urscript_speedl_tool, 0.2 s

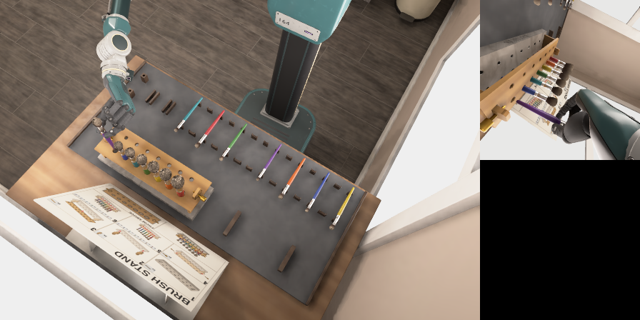R -299 884 433, -52 25 -81, 84 -4 -55, 1, tips 15 36 125, 16 59 125, 7 44 66, -10 41 59, -21 41 53. Base. Camera 1083, 5 92 38, 100 -6 0

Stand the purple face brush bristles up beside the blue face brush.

speedl(in_tool([0.024, -0.001, 0.006, 0.01, -0.05, -0.04]), a=5)
rq_move(255)
set_thumb([0.000, 0.000, 0.000])
set_index([0.000, 0.000, 0.000])
set_middle([0.000, 0.000, 0.000])
set_ring([0.000, 0.000, 0.000])
set_little([0.000, 0.000, 0.000])
set_base([0.000, 0.000, 0.00])
